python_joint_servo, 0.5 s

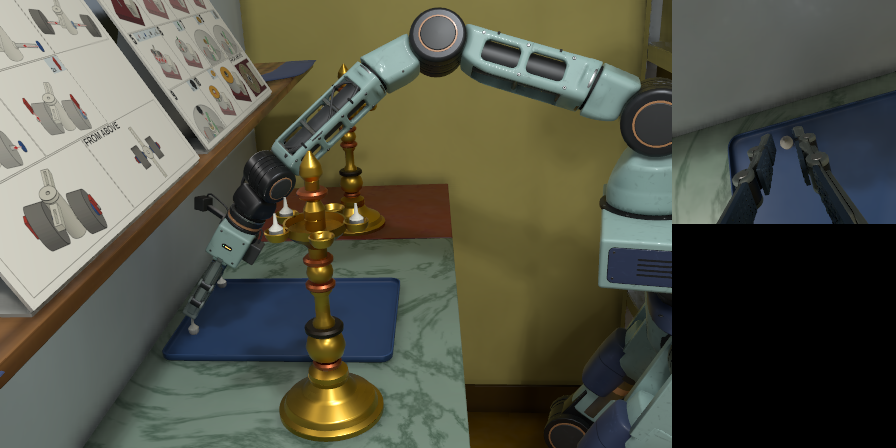R joints 0 65 31 71 -70 26 54, 772 221 67, 55 12 -83, 20 -98 -1, 25. Torso joints 365. Base. Camera 110 1185 630, 34 -87 -36, -94 -34 -7
arm.servo_j([-0.005, 1.139, 0.546, 1.234, -1.219, 0.449, 0.935])
arm.gripper.move(0.025)
torso.move(0.365)
base.move(0.000, 0.000, 0.000)

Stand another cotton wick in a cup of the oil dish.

arm.servo_j([-0.011, 1.208, 0.563, 1.163, -1.247, 0.455, 0.925])
